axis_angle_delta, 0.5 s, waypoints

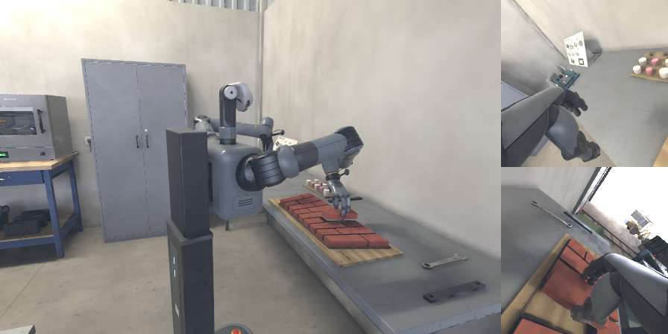R 539 -139 91, -1 -1 -100, -39 -92 1, 50, tips 17 14 124, 27 81 125, 6 80 125, -13 42 56. L 520 397 252, 1 0 -100, -57 -82 0, 64, tips 16 -6 123, 27 -87 125, 6 -87 125, -13 -40 67. Base. Camera -368 -863 530, 50 84 -22, 86 -51 1

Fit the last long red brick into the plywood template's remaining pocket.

right position: 0.3 2.2 -1.0; rotation: 0.07 0.02 1.00 5.4; gripper: 3.6; thumb: 0.1 1.9 -0.3; index: -0.1 -1.0 -0.1; middle: 0.0 -1.0 -0.2; ring: 0.0 0.0 0.1
left position: 0.0 0.0 0.0; gripper: 6.4; thumb: 0.0 0.0 0.0; index: 0.0 0.0 0.0; middle: 0.0 0.0 0.0; ring: 0.0 0.0 -0.1
base: 0.0 0.0 0.0
